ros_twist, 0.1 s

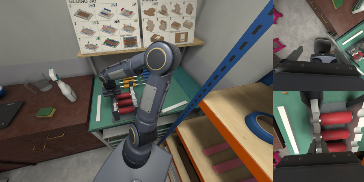R 349 -307 104, -1 0 -100, -71 -70 1, 16. L 458 146 391, 0 0 -100, 0 -100 0, 110. Base. Head -58 49. Camera 14 -67 638, 35 -56 -75, -85 -53 0

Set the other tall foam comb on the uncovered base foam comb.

right_twist: {linear: {x: -0.005, y: -0.004, z: -0.065}, angular: {x: -0.02, y: -0.08, z: 0.00}}
right_gripper: {position: 0.035}
left_twist: {linear: {x: 0.000, y: 0.000, z: 0.000}, angular: {x: 0.00, y: 0.00, z: 0.00}}
left_gripper: {position: 0.110}
cmd_vel: {linear: {x: 0.000, y: 0.000}, angular: {z: 0.00}}
head: {pan: 0.00, tilt: 0.00}
